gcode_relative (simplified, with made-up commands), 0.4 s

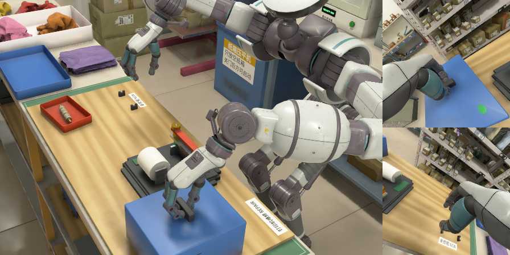R 664 -161 1054, 0 0 -100, 100 -4 0, 43, tips 21 26 153, 30 89 155, 6 89 154. L 845 405 1000, 0 0 -100, -100 3 0, 13, tips 21 -45 153, 30 -78 154, 5 -78 154. Base. Camera 1303 1100 1815, -46 -68 -57, -84 54 3

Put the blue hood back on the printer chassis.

T1 G91 G1 X0.0 Y0.0 Z0.0 A0.0 B0.0 C0.0 S43.0
T2 G91 G1 X0.1 Y0.1 Z16.9 A0.0 B0.0 C0.0 S0.0
T2 M100 (middle) 0.8 1.3 -0.4
